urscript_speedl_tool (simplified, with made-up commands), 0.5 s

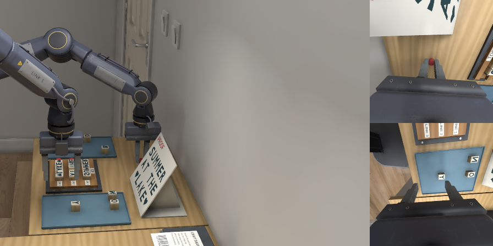R -285 686 1369, 0 100 0, 97 0 23, 70. L -86 756 1668, 0 100 0, -97 0 -23, 15. Base. Camera 796, 3 35 94, 100 -8 0

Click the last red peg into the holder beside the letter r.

right: speedl(in_tool([0.000, -0.001, 0.000, 0.00, 0.00, 0.00]), a=5)
right: rq_move(93)
left: speedl(in_tool([-0.048, 0.221, -0.044, 0.00, 0.00, 0.00]), a=5)
left: rq_move(255)
set_base([0.000, 0.000, 0.000])
